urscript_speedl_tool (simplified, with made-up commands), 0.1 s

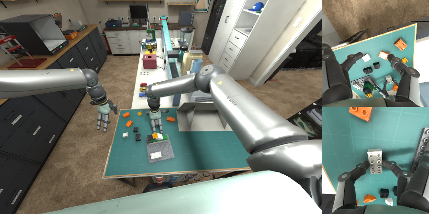R -38 681 436, 1 100 0, 22 0 -98, 26, tips 0 -22 145, 23 102 130, 0 22 146, -23 102 130. L -317 576 405, 0 100 1, 32 -1 95, 60, tips 0 39 145, 23 -101 131, 0 -38 146, -23 -101 130. Base. Camera 718, 0 76 65, 100 0 0

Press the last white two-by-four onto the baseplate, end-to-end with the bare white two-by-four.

right: speedl(in_tool([0.004, 0.027, -0.160, 0.00, 0.00, 0.00]), a=5)
right: rq_move(234)
right: set_thumb([0.000, 0.038, -0.028])
right: set_index([0.000, -0.014, 0.014])
right: set_middle([0.000, -0.047, -0.050])
right: set_ring([0.000, -0.018, 0.013])
left: speedl(in_tool([0.000, 0.000, 0.000, 0.00, 0.00, 0.00]), a=5)
left: rq_move(133)
left: set_thumb([0.000, 0.000, 0.000])
left: set_index([0.000, 0.000, 0.000])
left: set_middle([0.000, 0.000, 0.000])
left: set_ring([0.000, 0.000, 0.000])
set_base([0.000, 0.000, 0.00])
